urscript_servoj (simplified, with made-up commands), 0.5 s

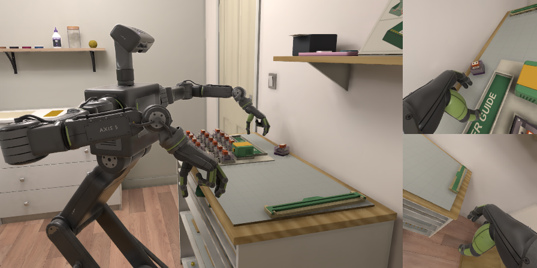R joints 95 89 -86 119 87 -61 11, 421 -357 1001, 0 -1 -100, 94 35 0, 67, tips 14 6 125, 24 88 126, 7 88 125, -10 41 66, -21 39 59. L joints 98 89 -99 92 100 -52 -3, 458 494 954, -1 -15 -99, -100 7 0, 63, tips 15 -8 124, 24 -86 125, 6 -86 125, -10 -41 66, -21 -39 60. Torso joints 396. Base. Camera 637 -1065 1339, -28 93 -24, 96 29 -1
right: servoj([1.6564, 1.5481, -1.5087, 2.0730, 1.5177, -1.0657, 0.1996])
right: rq_move(78)
right: set_thumb([0.014, 0.006, 0.125])
right: set_index([0.024, 0.088, 0.126])
right: set_middle([0.007, 0.088, 0.125])
right: set_ring([-0.010, 0.041, 0.066])
right: set_little([-0.021, 0.039, 0.059])
left: servoj([1.7048, 1.5597, -1.7336, 1.5995, 1.7448, -0.9036, -0.0461])
left: rq_move(87)
left: set_thumb([0.015, -0.008, 0.124])
left: set_index([0.024, -0.086, 0.125])
left: set_middle([0.006, -0.086, 0.125])
left: set_ring([-0.010, -0.041, 0.066])
left: set_little([-0.021, -0.039, 0.060])
set_torso([0.396])
set_base([0.000, 0.000, 0.0000])

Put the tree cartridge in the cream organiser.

right: servoj([1.6529, 1.5492, -1.5120, 2.0735, 1.5150, -1.0595, 0.1996])
right: set_index([0.024, 0.087, 0.126])
right: set_ring([-0.010, 0.041, 0.065])
right: set_little([-0.021, 0.040, 0.059])
left: servoj([1.6379, 1.1821, -1.7050, 1.2437, 1.9051, -0.9206, -0.4311])
left: set_index([0.024, -0.087, 0.125])
left: set_ring([-0.010, -0.041, 0.065])
set_torso([0.398])
set_base([0.000, 0.000, -0.0002])
